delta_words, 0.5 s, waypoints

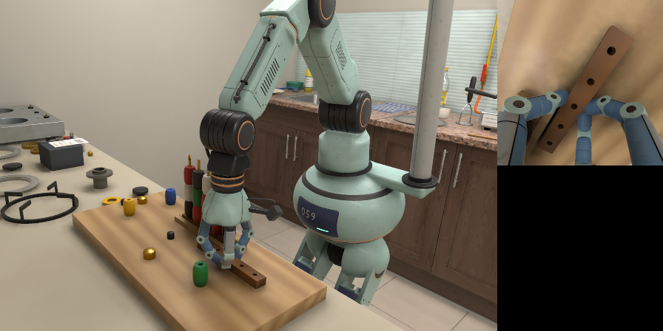R -28 406 649, 0 100 0, -75 0 -66, 16, tips 0 -24 146, 6 10 140, -6 10 140. Base. Camera 450, 1 31 95, 100 -4 0

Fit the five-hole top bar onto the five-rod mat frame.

R left 1 up 44 near 1 close 15t500517493i495490495m504491496
